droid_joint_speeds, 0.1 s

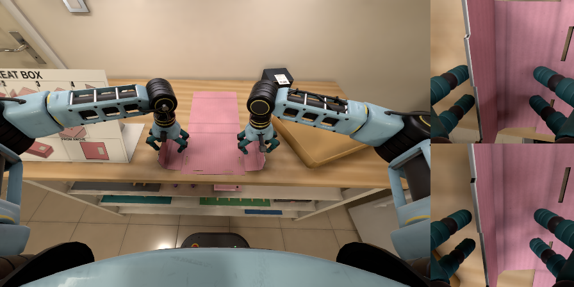R joints 81 40 -87 109 80 -98 -20, 433 -151 28, 0 -15 -99, 2 99 -15, 62, tips 19 -38 123, 19 40 124, -19 39 124, -19 -39 124. L joints 92 42 -99 109 -95 90 -24, 441 169 29, 1 16 -99, -2 -99 -16, 62, tips 19 39 123, 19 -39 124, -19 -39 124, -19 39 124. Torso joints 655. Base. Head 0 54. Camera 127 0 485, 58 0 -82, 0 -100 0

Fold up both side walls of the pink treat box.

[-0.08, 0.17, 0.23, 0.06, 0.21, 0.26, -0.13, 0.30, 0.000, 0.000, 0.000, 0.000, 0.000, 0.000, 0.000, 0.000, 0.000, 0.000, -0.015, 0.000, -0.05, 0.17, 0.19, 0.02, 0.24, -0.22, -0.15, 0.30, 0.000, 0.000, 0.000, 0.000, 0.000, 0.000, 0.000, 0.000, 0.000, 0.000, 0.000, 0.000, 0.000, 0.000, 0.000, 0.00, 0.00, 0.00]
